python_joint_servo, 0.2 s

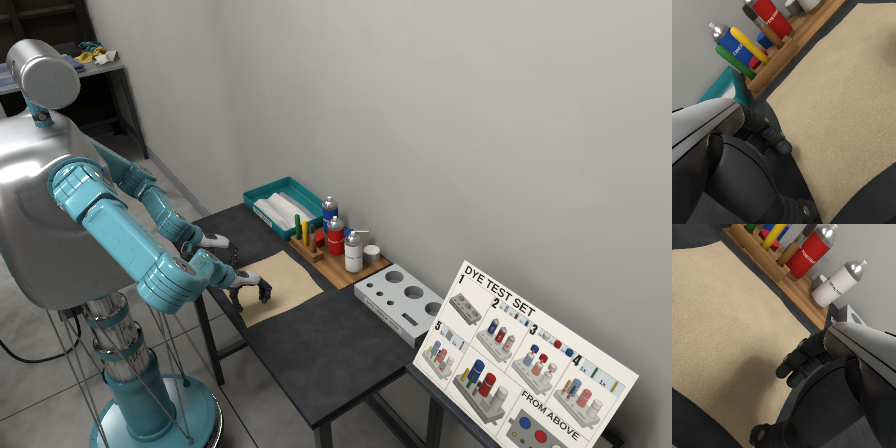R joints 32 74 -81 126 -1 -54 89, 328 -320 50, 2 -3 -100, 100 -4 2, 53, tips 15 13 124, 21 80 125, 4 81 125. L joints 43 -7 -93 85 3 -93 90, 338 -118 49, 2 4 -100, -100 4 -2, 53, tips 15 -13 124, 21 -81 125, 4 -81 126. Torso joints 438. Base. Camera -68 -1323 1038, 47 67 -57, 80 -60 -4
right.servo_j([0.552, 1.298, -1.419, 2.192, -0.021, -0.941, 1.559])
right.gripper.move(0.053)
right.move_thumb(0.015, 0.013, 0.124)
right.move_index(0.021, 0.080, 0.125)
right.move_middle(0.004, 0.081, 0.125)
left.servo_j([0.759, -0.128, -1.620, 1.486, 0.052, -1.614, 1.564])
left.gripper.move(0.053)
left.move_thumb(0.015, -0.013, 0.124)
left.move_index(0.021, -0.081, 0.125)
left.move_middle(0.004, -0.081, 0.126)
torso.move(0.438)
base.move(0.000, 0.000, 0.000)

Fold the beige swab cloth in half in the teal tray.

right.servo_j([0.522, 1.296, -1.429, 2.154, -0.061, -0.904, 1.589])
left.servo_j([0.722, -0.151, -1.623, 1.431, 0.025, -1.581, 1.569])
left.move_thumb(0.015, -0.012, 0.124)
torso.move(0.439)
